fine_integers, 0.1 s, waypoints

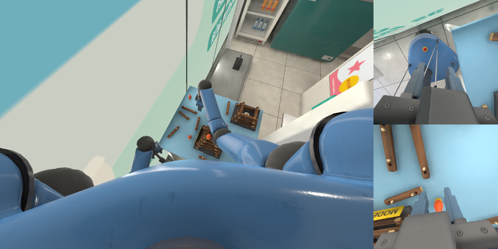R 571 -165 79, 0 0 -100, 84 -54 0, 33. L 265 161 84, 0 0 -100, 50 -86 0, 42. Base. Camera 90 -7 860, 41 -5 -91, -11 -99 0
57118,-16468,7919,27535,15067,-45,3296,26520,16138,8427,-30298,-8181,-57,4203,0,0,0

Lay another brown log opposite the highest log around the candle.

59910,-8981,5390,27685,14908,-44,3296,26538,16104,8367,-30304,-8184,-51,4203,1,4,1
